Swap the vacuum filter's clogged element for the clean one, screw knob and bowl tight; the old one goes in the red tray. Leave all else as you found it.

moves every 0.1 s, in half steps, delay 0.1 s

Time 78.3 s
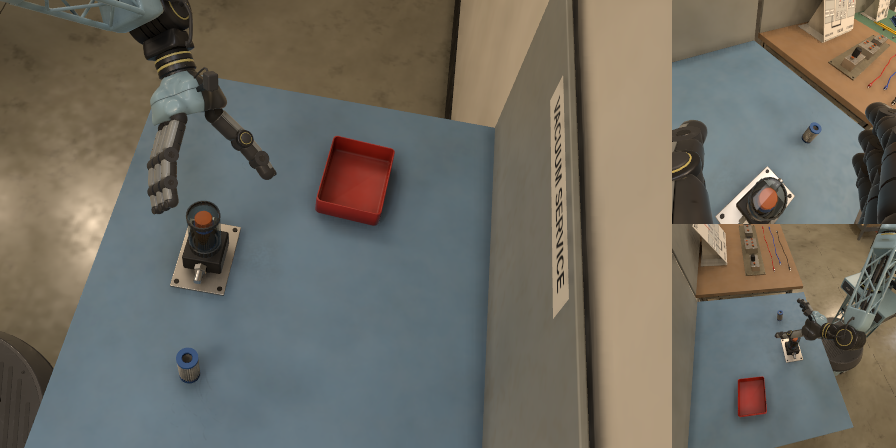C556 R480744431537550422418479447152t500408676i530590678m500590678r470590678e394635418

hold
R500496500
R500486500e500488500
R500474500e500474500
R500462498e500462500
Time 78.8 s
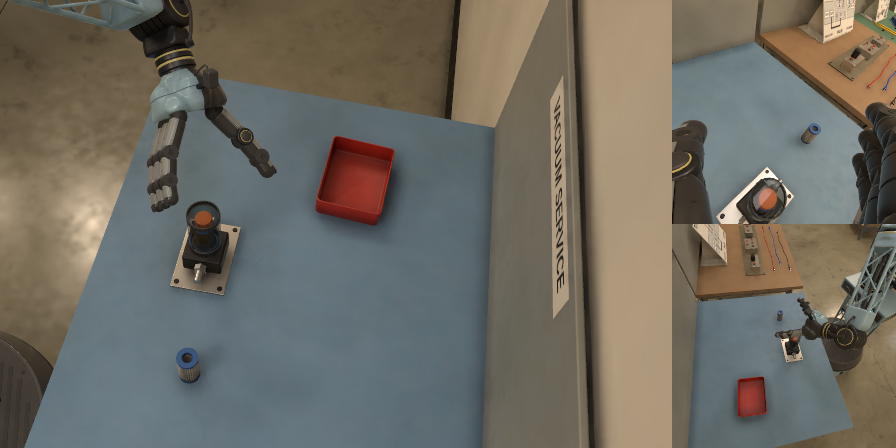C556 R480740431537550422418479447152t500408676i530590678m500590678r470590678e394632418

R500454498e498456498
R500448500e496454498
R500452500e496456500
R500458500e500458500
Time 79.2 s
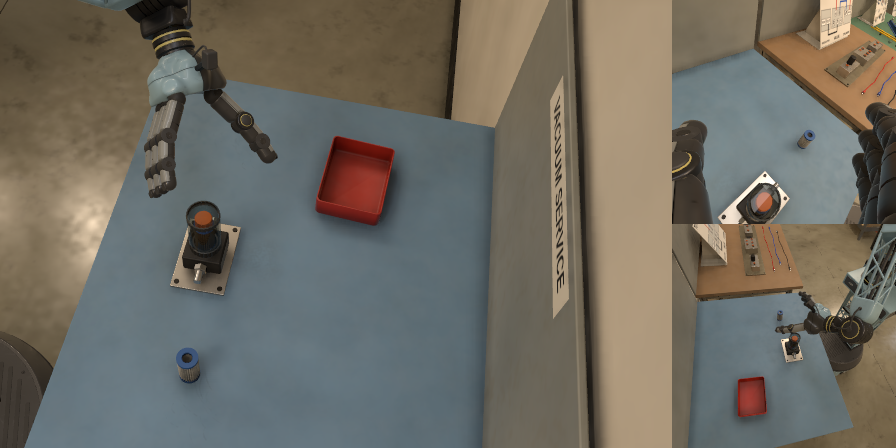C556 R480731431537550422418479447152t500408676i530590678m500590678r470590678e393625418

R500460500e502458500
R500456500e500456500
R498456500e500456500
R498458500e500458500
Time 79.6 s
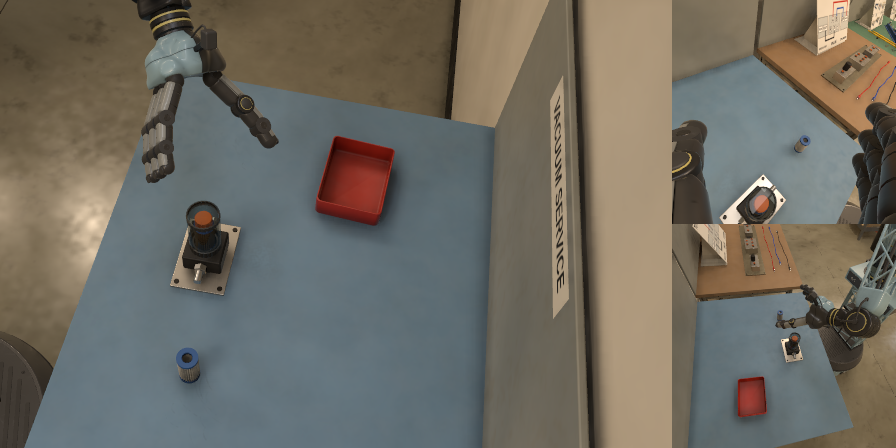C556 R480720431537550422418479447152t500408676i530590678m500590678r470590678e393613418

R500460498e500460500
R500462498e500460500
R500460500e500460500
R500458500e500460500
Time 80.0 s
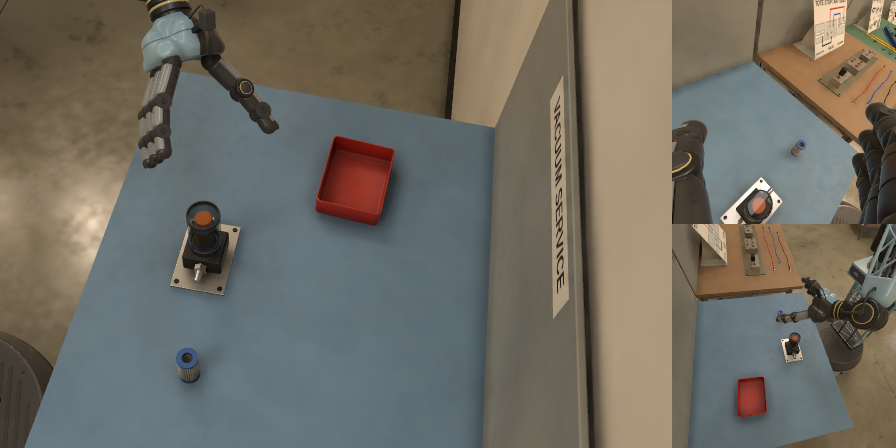C556 R480712431537550422418479447152t500408676i530590678m500590678r470590678e393604418

R500460500e500460500
R500464500e502462502
R500470500e506464502
R500480500e506474502
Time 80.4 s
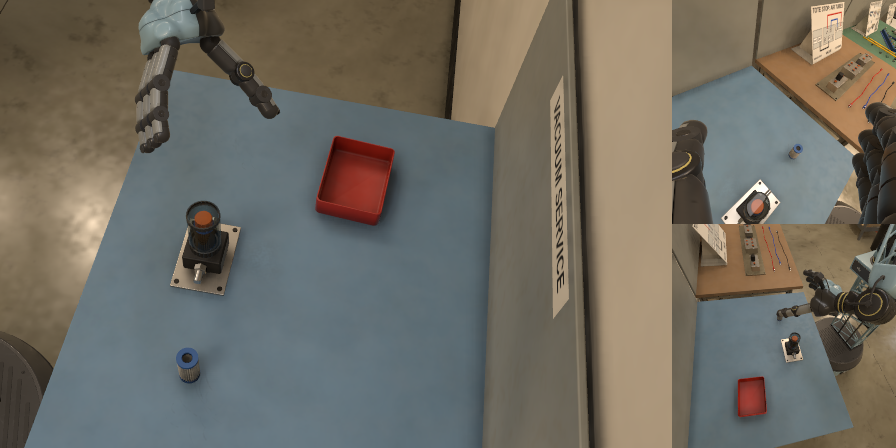C556 R480705431537550422418479447152t500408676i530590678m500590678r470590678e393598418

hold
hold
hold
hold
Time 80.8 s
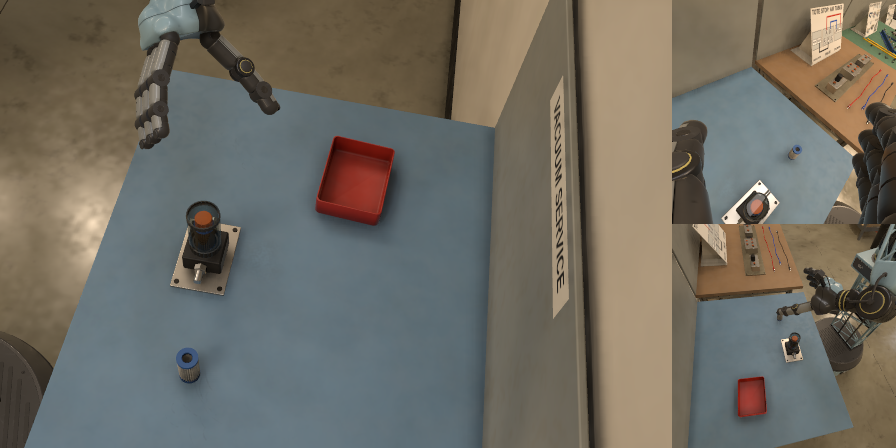C556 R480703431537550422418479447152t500408676i530590678m500590678r470590678e394595418

hold
Ri500501500r500501500
Ri500508497r500508497
Ri500517491r500517491
Ri500528483r500528483
Ri500523485r500523485
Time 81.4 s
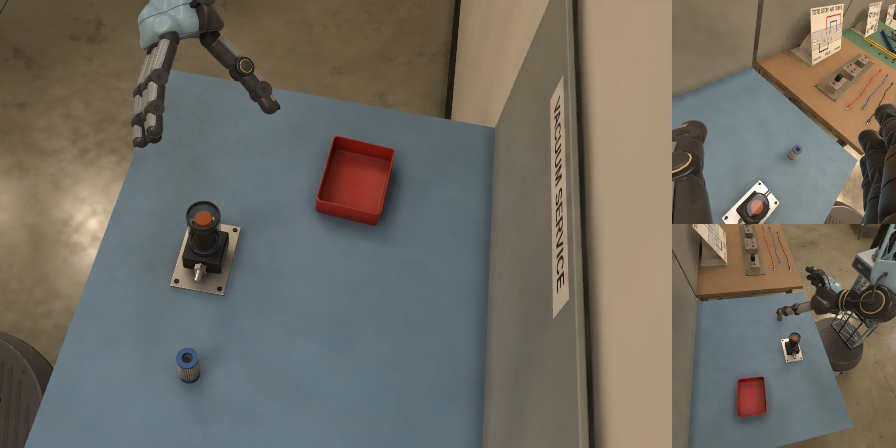C556 R480703431537550422418479447152t500408676i530607670m500590678r470607670e394595418

Ri500517487r500517487
Ri500509493r500509493
hold
hold
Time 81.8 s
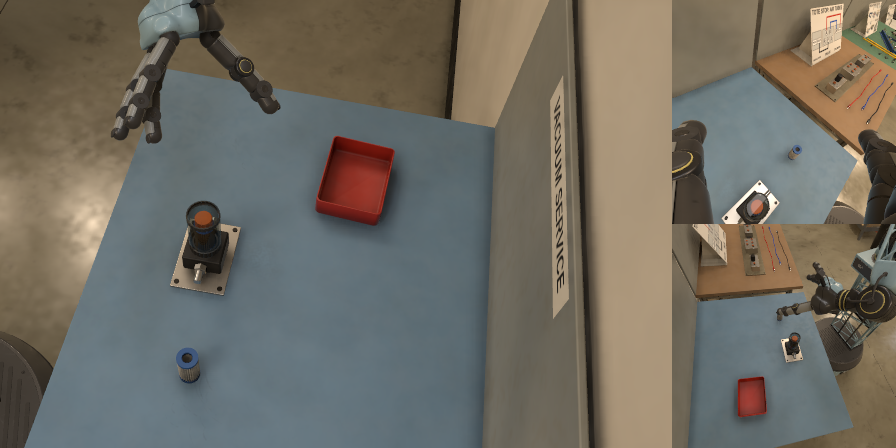C556 R480703431537550422418479447152t500407676i530625657m500590678r470625657e394595418

R500504500508510488500t500503500m500498500
R498510500519520472500t500506500m500494500
R498518500531532459500t500509500m500491500
R496522502539540449500t500510500m500490500
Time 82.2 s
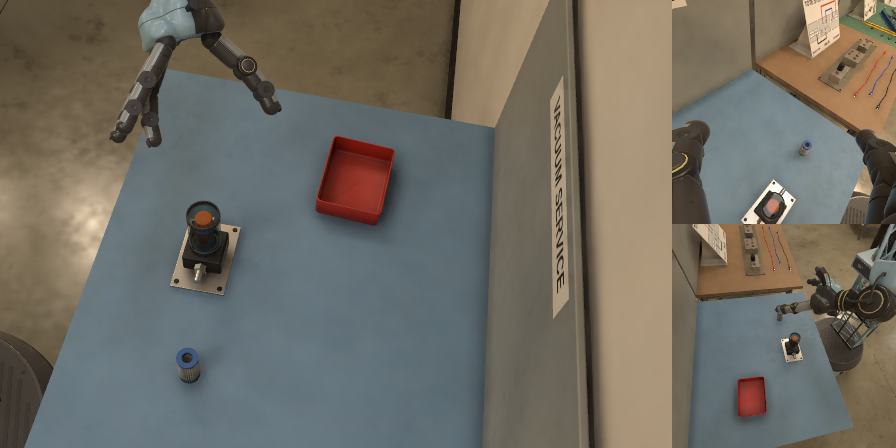C556 R480705431536554424409501458147t500413676i530625657m500584679r470625657e394594419

R496522502541546445500t500510499m500490499
R496524502541548445500t500509499m500490499
R496524502541550447500t500507500m500490500
R496524502541552447500t500506500m500490500
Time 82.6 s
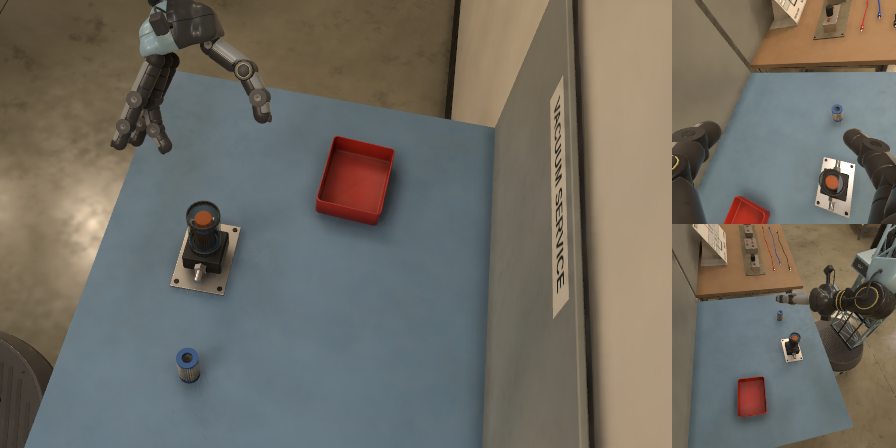C556 R479711431534562429412548500123t500424676i530625657m500571678r470625657e392593419

R496524502539554447500t500506500m500489500
R496524502539556449500t500507500m500489500
R496524502541558451500t500508500m500489500
R496524500539558451500t500508499m500489500
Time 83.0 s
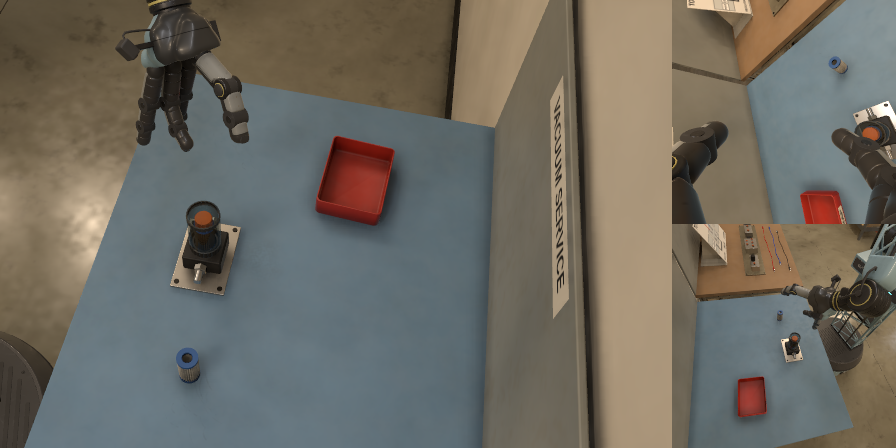C556 R478717432531569435448570549103t500432676i530625657m500558678r470625657e391593419

R496524500537560453500t500509500m500495500
R496524502539562455500t500509500m500495500
R498524502539564455500t500509500
R496524500537568455500t500509500
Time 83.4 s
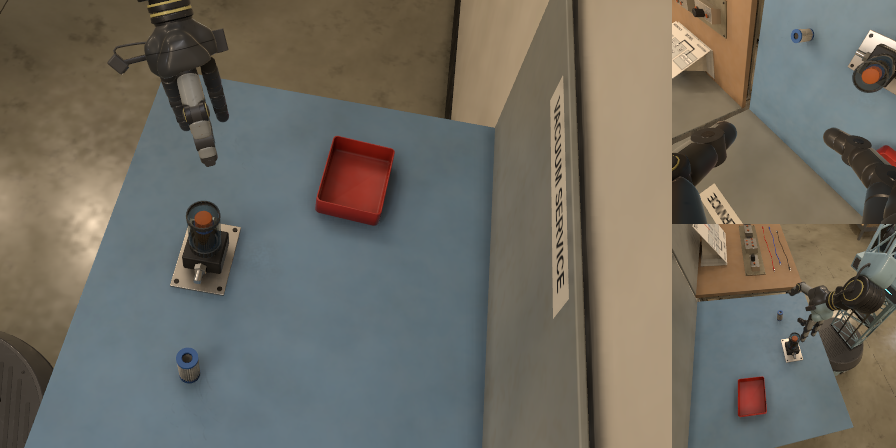C556 R477722433528576442505559580086t500441676i530625657m500551678r470625657e389592420

R496526502537570457500t500504500i500498501m500489499r500498501
R496526502537570459500t500497500i500499500m500499500r500499500e500498496
R496526502535572461500t500499500i500501499m500502500r500501499
R496526500535576461500t500503500i500502499r500502499
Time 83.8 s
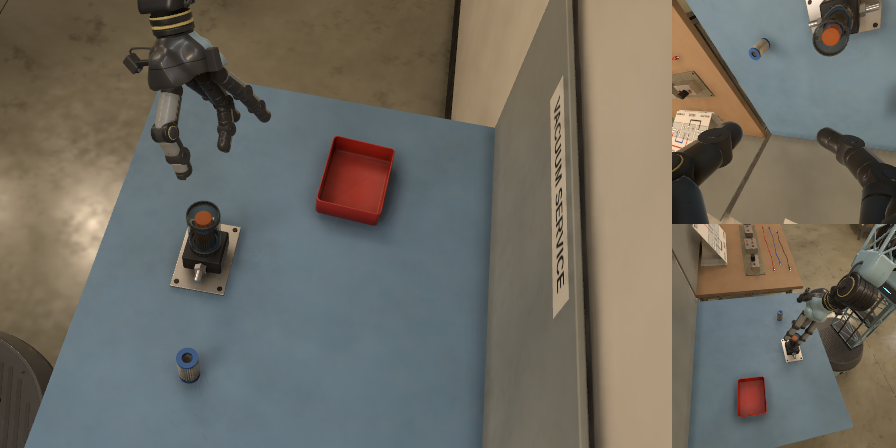C556 R476728433524583449563527573080t500443676i530624657m500547678r470624657e389592421

R496528502535578463500t500505500
R496528502535580463500
R496528500535584465500
R496528500535588467500
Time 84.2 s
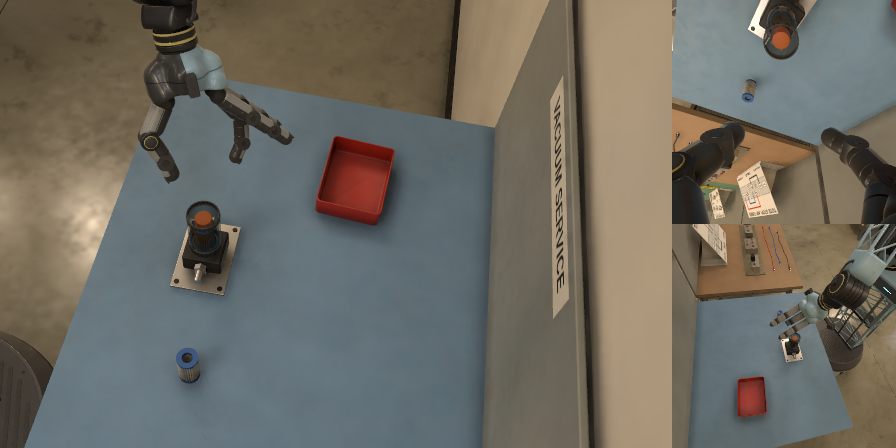C556 R475735434520589458597489523079t500448676i530625657m500549678r470625657e389593423

R496530502535590467500
R496532502533592469500
R496530502531594473500
R498530500531598475500
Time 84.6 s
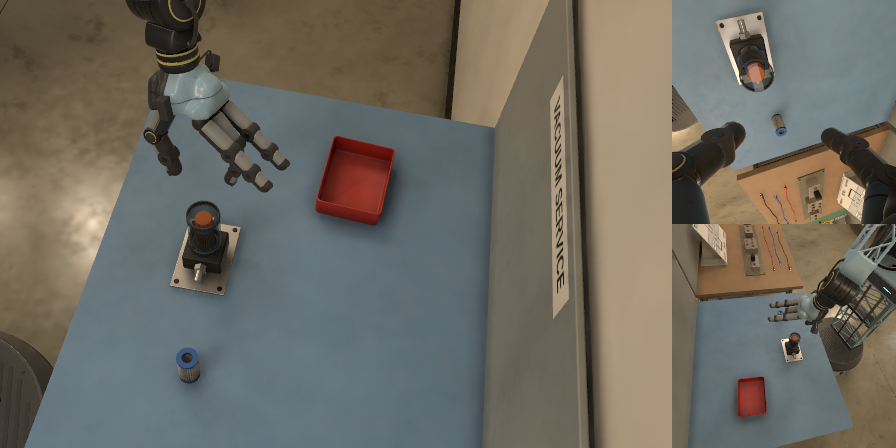C556 R474742434515594468582470451078t500448676i530625657m500549678r470625657e389594426

R498532500531600477500
R496532500528600481500e512510506
R496532502526600483500e514510504
R496532500524600487500e514512508
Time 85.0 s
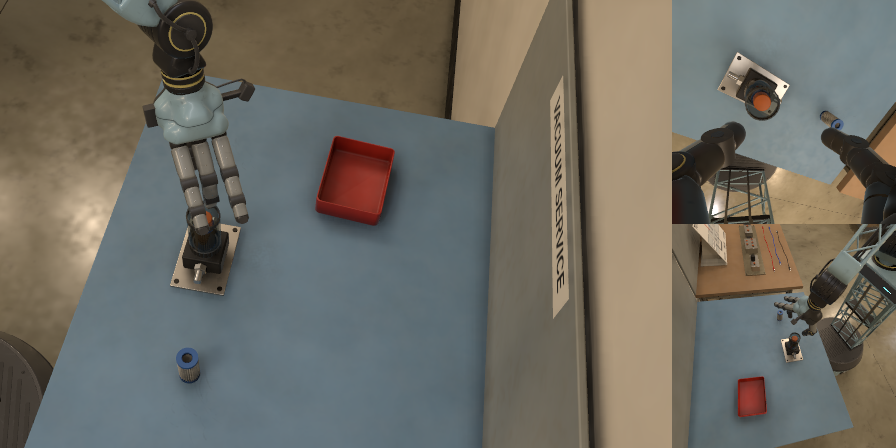C556 R474749435510597479517478404078t500448676i530625657m500549678r470625657e391596428

R496530502524600489500e514512510
R496530502522600491500
R496532500520600494500
R498532500518600498500
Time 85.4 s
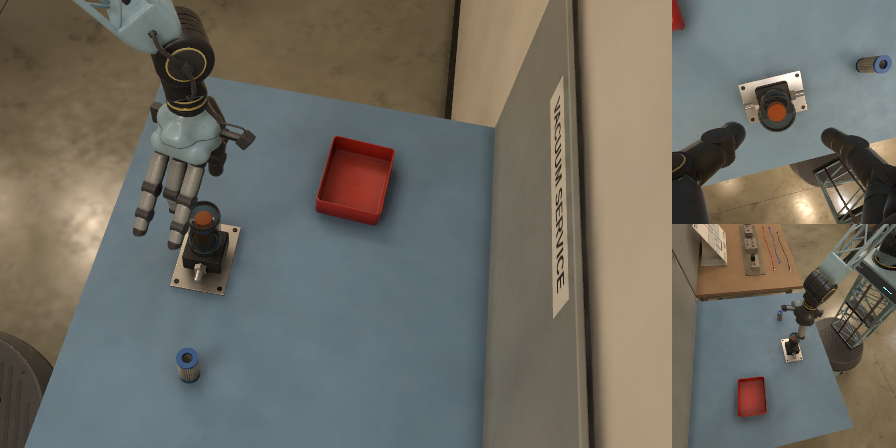C556 R473756435505599490443494418078t500448676i530625657m500549678r470625657e394599432

R498530500518602500500
R496526500514584502500
R498518500510556502500e508514514
R498510500506530502500e502510516
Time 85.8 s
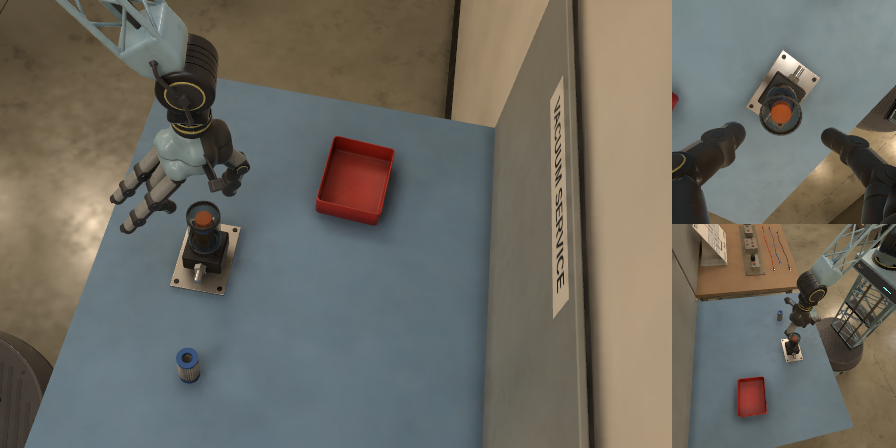C556 R472761436500600499406500467078t500448676i530625657m500549678r470625657e398603435

hold
hold
hold
hold
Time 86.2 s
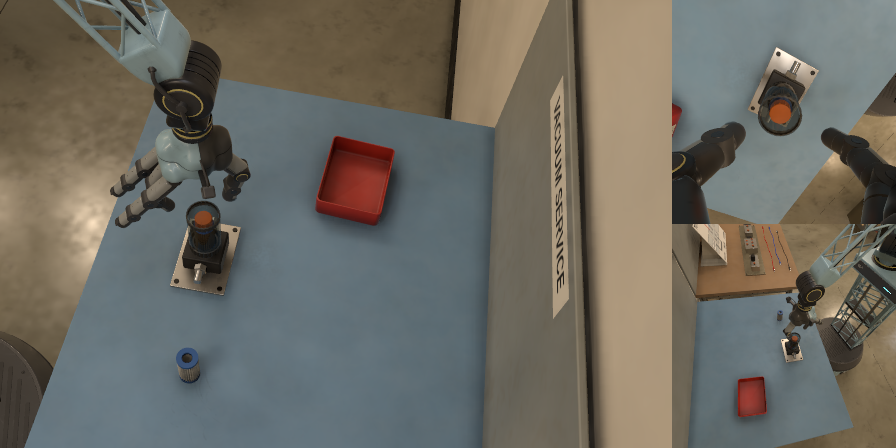C556 R472762436500600500404500471078t500448676i530625657m500549678r470625657e398604436

R502512500e504512514
R504528500e511524526
R506548502e523532523
R504556500t500502500m500498501
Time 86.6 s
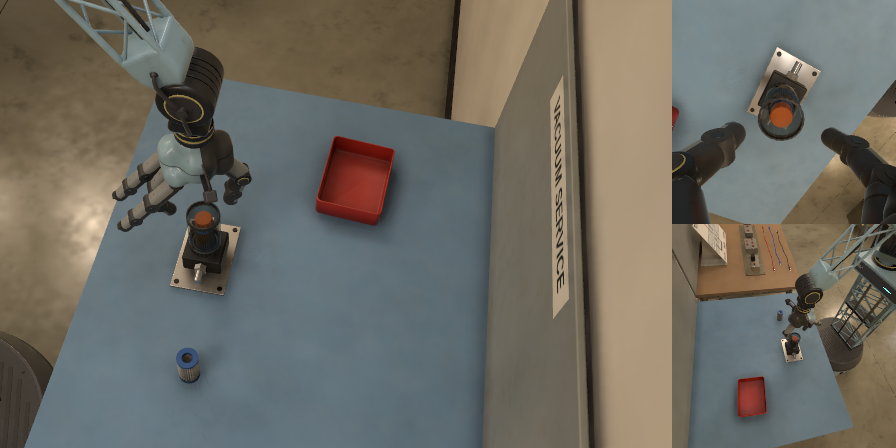C556 R473768436500600500404500471078t500448676i530625657m500549678r470625657e400608440

R502544496t500505500m500495501
R500524498t500508500m500491500
Rt500511500m500489500
R500502500t500512500m500489500
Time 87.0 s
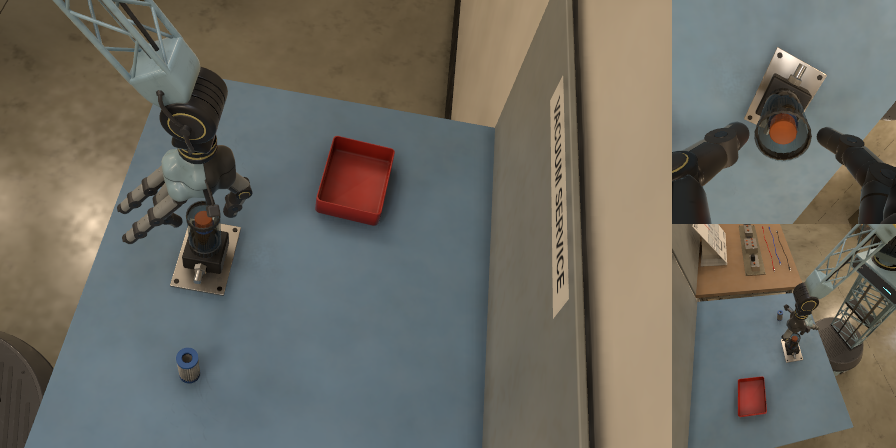C556 R473774436500600500404500471067t500453676i530625657m500543678r470625657e404612441

Rt500501500m500498500
Rt500509498i500498502m500486497r500498502
R498498500500496500500t500521494i500495504m500468489r500495504
R500498500500468500500t500533489i500492507m500452480r500492507
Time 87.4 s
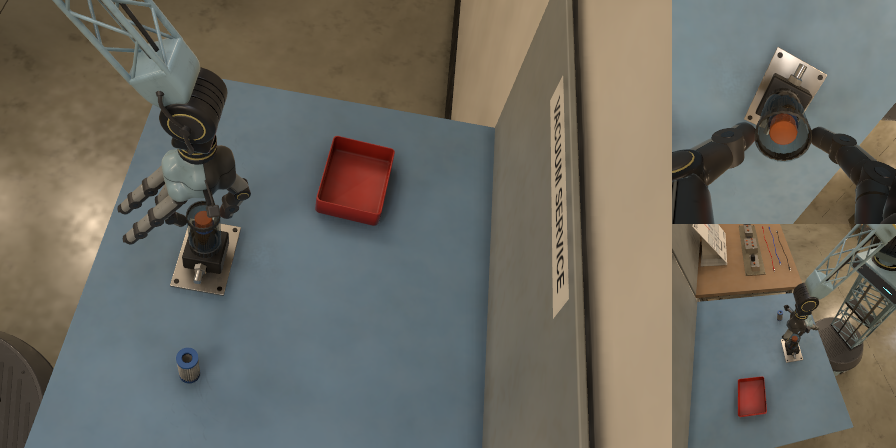C556 R473774436500600500405500470052t500460676i530623659m500535678r470623659e404612441

R500498500500436500500t500534489i500492506m500452479r500492506
R500498500500412500500t500535488i500492506m500451478r500492506
R500498500500398498500i500492506r500492506
R500498500502392500500i500492505r500492505
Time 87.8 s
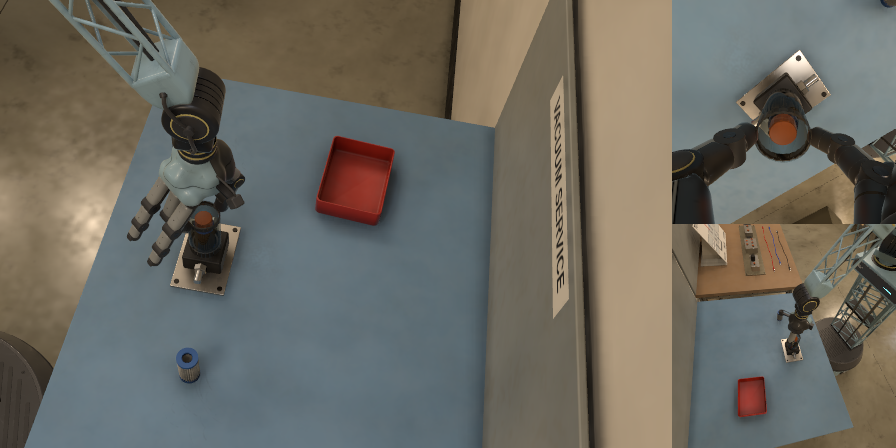C556 R473775436500600499431499427050t500461675i530614666m500535677r470614666e406611436

R500496500502390500500i500492505m500452478r500492505e520488438
R500496500500390500500t500533489i500493505r500493505
R498496502500390500500i500492504m500452479r500492504
R498496502502390500500i500495503r500495503
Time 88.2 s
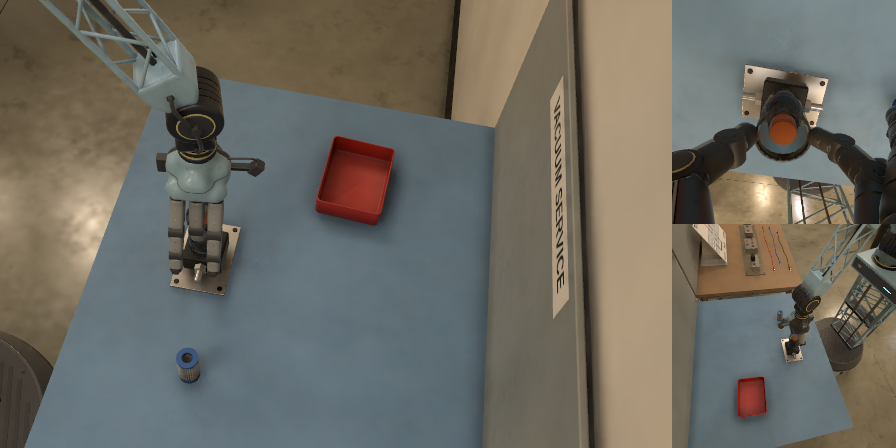C556 R473774436500600499519499402050t500462675i530604673m500535678r470604673e411609422

R498496500502390500500i500499500r500499500e518496434
R498496500502390500500t500532489i500498501m500452479r500498501
R498496500502390500500
R498496500500390500500t500531490m500453480
